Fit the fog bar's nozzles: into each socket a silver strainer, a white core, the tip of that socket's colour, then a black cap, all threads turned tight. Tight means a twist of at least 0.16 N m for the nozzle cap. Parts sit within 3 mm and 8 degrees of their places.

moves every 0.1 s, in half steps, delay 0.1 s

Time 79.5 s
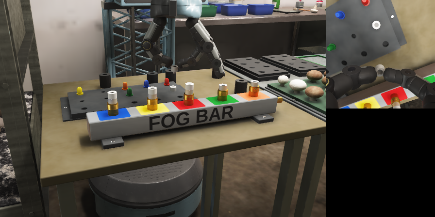C523 R512552427500600500599500483010t500482658i530602673m500514660r470604672e477397499

R588476424500498500500i500499500e540538466
R585482425e543542465
R572490437e540540468
R552502457e529532474
R528506476e516520485
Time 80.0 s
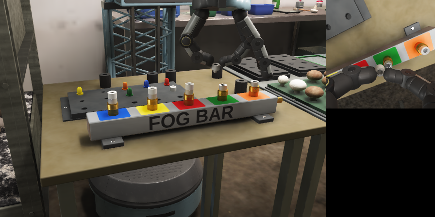C523 R532547409500600501599500484010t500482658i530600673m500514660r470600674e488406491

R510504491e507508494
Re502500501
hold
hold
R500508500497500497500
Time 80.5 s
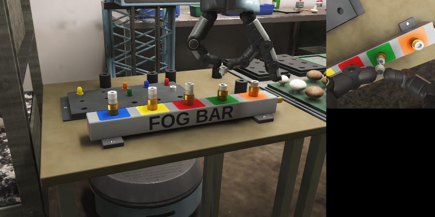C523 R535548407500600500599500484010t500482658i530600673m500514660r470600674e490409489

R502516501
R500522500498500495500
R502522501
R500520500499500497500
R500514500
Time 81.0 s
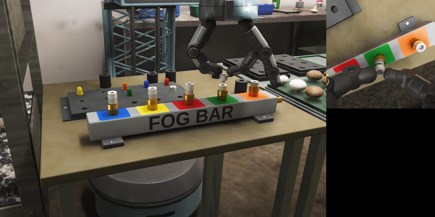C523 R535552407503600499599497484010t500482658i530600673m500514660r470600674e489410488

R500510500
R500508500t500503499m500496498
Rt500501500m500499500
R500504500t500499500m500501500
hold
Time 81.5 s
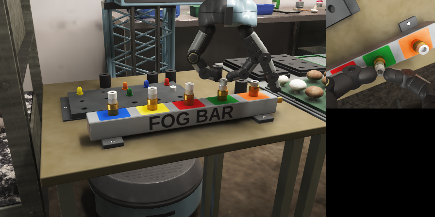C523 R535555407503600498599497484010t500482658i530600673m500514660r470600674e489412487

Rt500498500m500502500
Rt500498500
Rt500496500i500512493m500505500r500512493
Rt500497500i500518489r500516490
Ri500518488r500519487
Ri500514490r500514490
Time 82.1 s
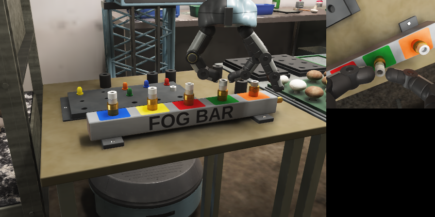C523 R535555407503600498599497484017t500478658i530609668m500519660r470609669e489412487

R499490504r500510492
R495478507i500506496
R481476529r500503497
R459486560499502502500
R443502586501502503500
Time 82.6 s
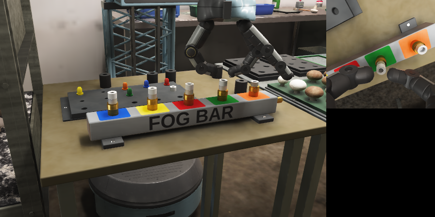C523 R534552409503600498599497484020t500477658i530624657m500520660r470624658e488409490

R440512595501502503500
R440524595504502501500
R438530594504504501500i500500499
R441536591503504503500
R445544586i500501499
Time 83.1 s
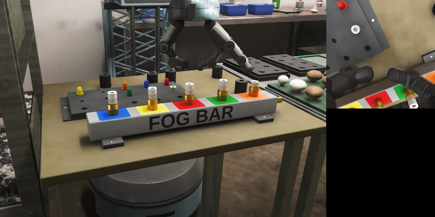C523 R519556432502600499598498481020t500477658i530624658m500520660r470624657e482397499

R459544566
R473540539502502501500
R487526517
hold
hold
